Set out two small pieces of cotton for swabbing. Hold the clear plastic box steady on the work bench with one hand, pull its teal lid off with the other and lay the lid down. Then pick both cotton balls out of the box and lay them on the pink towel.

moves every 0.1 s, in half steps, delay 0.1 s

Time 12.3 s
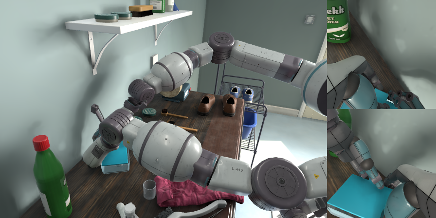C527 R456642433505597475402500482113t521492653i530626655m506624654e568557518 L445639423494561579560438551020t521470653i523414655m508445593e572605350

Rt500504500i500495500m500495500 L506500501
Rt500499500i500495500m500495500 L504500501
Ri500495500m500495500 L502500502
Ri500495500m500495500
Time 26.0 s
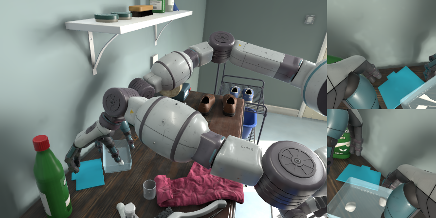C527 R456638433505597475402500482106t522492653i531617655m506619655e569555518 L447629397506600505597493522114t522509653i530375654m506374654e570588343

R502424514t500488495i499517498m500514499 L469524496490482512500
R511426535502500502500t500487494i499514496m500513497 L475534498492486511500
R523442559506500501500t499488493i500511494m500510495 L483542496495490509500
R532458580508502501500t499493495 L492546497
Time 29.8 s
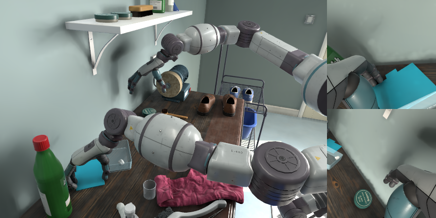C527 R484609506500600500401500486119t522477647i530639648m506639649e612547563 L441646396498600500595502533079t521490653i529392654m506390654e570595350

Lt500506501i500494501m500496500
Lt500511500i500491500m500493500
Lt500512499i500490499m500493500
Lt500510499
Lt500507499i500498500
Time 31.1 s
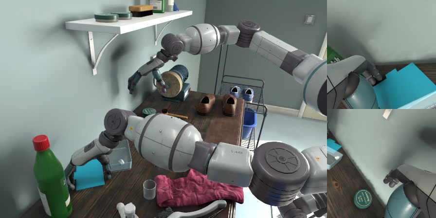C527 R484609506500600500401500486119t522477647i530639648m506639649e612547563 L441646396498600500595502533100t521502653i530382655m506382654e570595350

hold
R498502500 Lm501500501
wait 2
L500510500t500496500i500503500m500502500
L500508500t500490501i500507501m500504500
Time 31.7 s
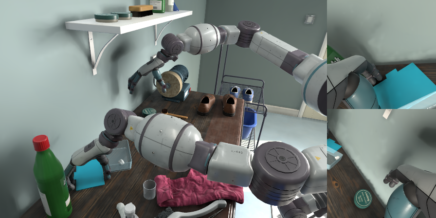C527 R484609506500600500401500486119t522477647i530639648m506639649e612547563 L441646395498600500594502533099t522501654i530383655m506382655e570595350

L500506500t500484501i500511501m500507500
Lt500483501i500509501m500507500
Lt500485500i500507500m500506500
Lt500492500i500504500m500502500
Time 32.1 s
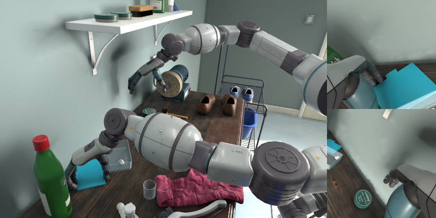C527 R484609506500600500401500486119t522477647i530639648m506639649e612547563 L441646396499600500595501533082t521492654i530390655m506389655e570595350

Lt500498500i500502500
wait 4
L498504498
L498502498
L498498500t500497500
L500496500
L500492500
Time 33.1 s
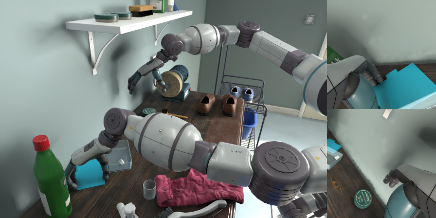C527 R484609506500600500401500486119t522477647i530639648m506639649e612547563 L441646396499600500595501533082t521492654i530391655m506389655e570594350

L500490500t500497500m500501500
L500490500t500497500i500502500m500502500
L500494500t500496500i500503500m500503500
Lt500502499i500498499
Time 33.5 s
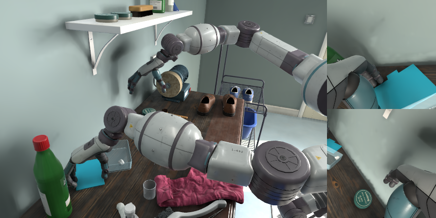C527 R484609506500600500401500486119t522477647i530639648m506639649e612547563 L441644395498600500595502533077t521489654i529393656m506391655e570594350

Lt500500499i500500499m500505500
Lt500499499i500502499m500505500
Lt500496500m500505500
Lt500495500i500505500m500505500
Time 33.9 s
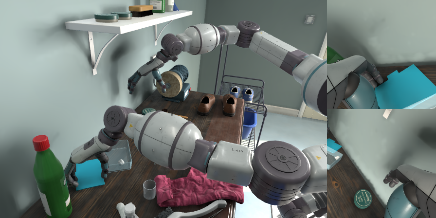C527 R484609506500600500401500486119t522477647i530639648m506639649e612547563 L441644395498600500595502533072t521488653i530395654m506396655e570594350

Lt500495500i500505500m500505500
Li500505500m500505500
Lt500496500i500505500m500505500
Lt500496500i500505500m500505500
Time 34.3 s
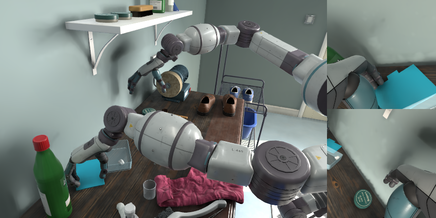C527 R484609506500600500401500486119t522477647i530639648m506639649e612547563 L441644395498600500595502533062t522483653i529400654m506402655e570594350

Lt500496500i500505500m500505500
Lt500496500i500505500m500505500
Lt500496500i500505500m500505500
Lt500496500i500505500m500505500
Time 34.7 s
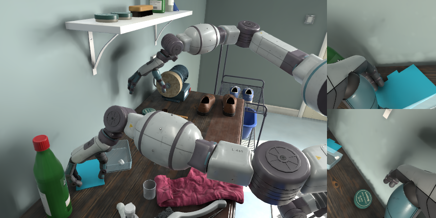C527 R484609506500600500401500486119t522477647i530639648m506639649e612547563 L441644395498600500595502533051t522479653i529407654m506408655e570594350

Lt500496500i500505500m500505500
Lt500496500i500505500m500505500
Lt500496500i500505500m500505500
Lt500496500i500505500m499505500
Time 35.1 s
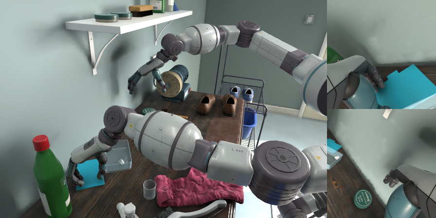C527 R484609506500600500401500486119t522477647i530639648m506639649e612547563 L441644395498600500595502533039t522474653i529413654m506415655e570594350

Lt500496500i500505500m499505500
Lt500496500i500505500m500505500
Lt500495500i501505500m500505500
Lt500495500i501505500m500505500
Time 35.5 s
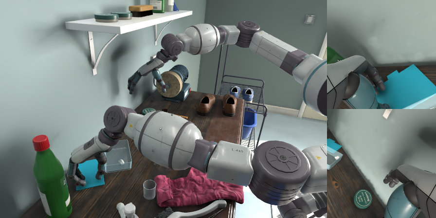C527 R484609506500600500401500486119t522477647i530639648m506639649e612547563 L441644395498600500595502533030t522470653i530419654m506421655e570594350

Lt500495500i500505500m500505500
Lt499495500i500505500m500506500
Lt499495500i500505500m500506500
Lt500495500i500505500m500506500
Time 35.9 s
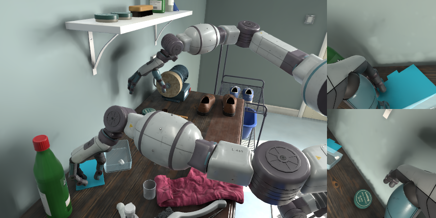C527 R484609506500600500401500486119t522477647i530639648m506639649e612547563 L441644395498600500595502533017t521464653i530425655m506427655e570594350

Lt500495500i500505500m500506500
Lt500495500i500505500m500506500
Lt500495500i500505500m500505500
Lt500495500i500505500
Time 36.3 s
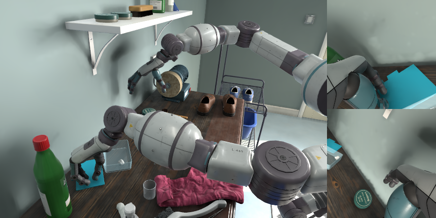C527 R484609506500600500401500486119t522477647i530639648m506639649e612547563 L441644395498600500595502533005t521458653i530431655m506434655e570594350

Li500502500
Lt499508502i499488503m500504496
Lt500526503i497472504m502515474
Lt500545501i495455502m503515452
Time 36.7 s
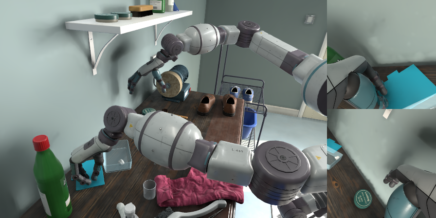C527 R484609506500600500401500486119t522477647i530639648m506639649e612547563 L441644395498600500595502533012t521464655i529421658m506442648e570594350

Lt501545498i494456497m502506448
Lt500535496i494470496m501497467
Li496481495
Lt500509497m500498496
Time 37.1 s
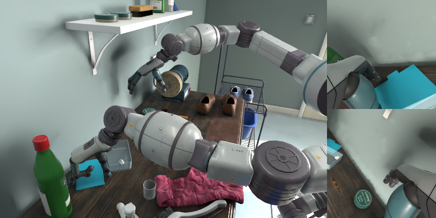C527 R484609506500600500401500486119t522477647i530639648m506639649e612547563 L441644395498600500595502533078t521510653i522377655m509448597e570594350

Lt500503499m500498496
L500496500t500496501i500505501
L500482500t500492501i500510501
L502466500t500488501i500510501
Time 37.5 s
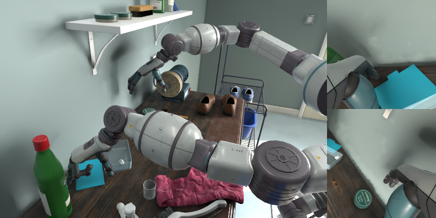C527 R484609506500600500401500486119t522477647i530639648m506639649e612547563 L441643395498600500595502533077t521509653i522377654m509446593e570593350

L502454500t500488500i500509500
L504448499t500489500i500509500
L504444501t500489500i500510500
L507444505500496500500t500489500i500511500
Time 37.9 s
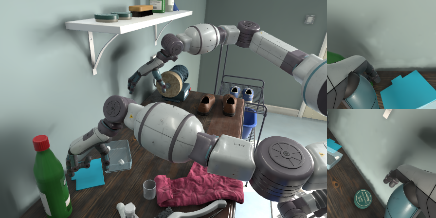C527 R484609506500600500401500486119t522477647i530639648m506639649e612547563 L442632395498600500594502533057t521495653i522389654m509446593e570589349

L514454512500486500500t500488500i500511500
L519466519500476500500t500489500i500511500
L524480525500470498500t500490500i500511500e498480527
L524492527500468498500t500491500i500511500e499486533
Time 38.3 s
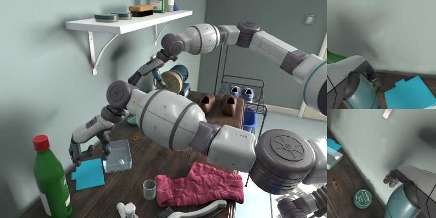C527 R484609506500600500401500486119t522477647i530639648m506639649e612547563 L445625399498600500589502546037t521482653i522403654m509446593e569584351

L526500527500468498500t500491500i501511500e497486535
L526500528500466498500t500491500i501511500e498480541
L526498528498466500500t500491500i501506500e498476543
L526496528498466500500t500492500i500504500e500472542
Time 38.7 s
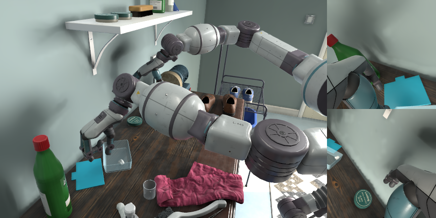C527 R484609506500600500401500486119t522477647i530639648m506639649e612547563 L451625404499600500576501566020t521471653i523415655m509446593e569581358

L526498527500468498500t500497500i500503500e501474546
L526498525500468498500t500497500e500482553
L526498527500466498500t500496499i500505499e504490556
L526500528500466498500t501486497i502513497m500500497
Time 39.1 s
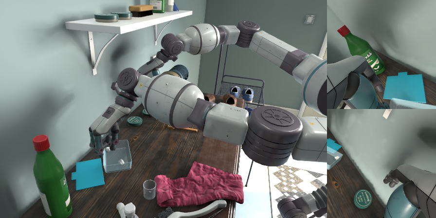C527 R484609506500600500401500486119t522477647i530639648m506639649e612547563 L456624410499600500558501581014t521466653i523418654m509446593e569577367

L526498528500466498500t500499500i500501500m500500501
L526498528500468498500t501493499i501506499m500500498
L526498528500468498500t499506502i499493502m500500502
L526500527498468500500
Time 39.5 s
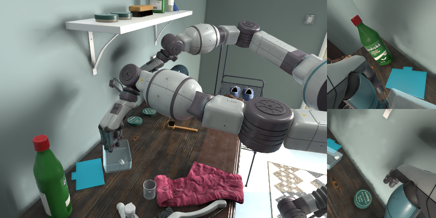C527 R484609506500600500401500486119t522477647i530639648m506639649e612547563 L461624416500600501538499593004t522460652i524424654m509446591e570577380

L524508525498470500500
L519520519498476498500t500503500
L512528510500486498500
L505530503
